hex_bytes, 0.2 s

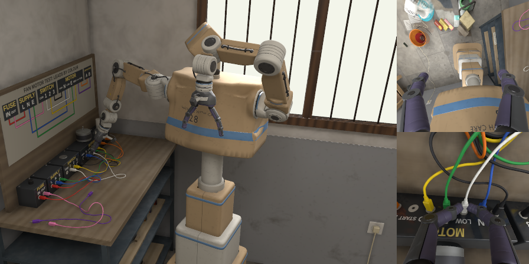R -548 931 1914, -43 90 6, -15 0 -99, 4, tips 0 -7 144, 0 14 146. L 32 529 1303, 0 100 0, -90 0 44, 126, tips 0 75 146, 0 -74 147. Base. Camera 981, 1 38 92, 100 -3 0

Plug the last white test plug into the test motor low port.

800800800800800800FFF8006E68D48009AC96E800800800800800800000800800800800800800800800800
